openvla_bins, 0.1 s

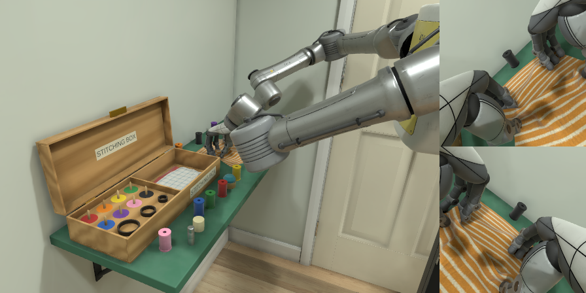R 63 -14 1270, -5 93 38, -92 -19 35, 48, tips 14 22 134, 25 86 135, 7 87 135, -11 86 132. L 3 31 1165, -2 91 42, 76 28 -58, 2, tips 18 -47 131, 25 -62 134, 7 -67 134, -12 -63 131. Base. Camera 498, 3 -92 -39

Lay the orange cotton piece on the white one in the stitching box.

128 128 128 128 128 128 124 128 126 128 128 128 128 127 128 128 128 128 128 128 128 128 128 128 128 0 128 128 128 128 128 128 128 128 128 128 128 128 128 128 128
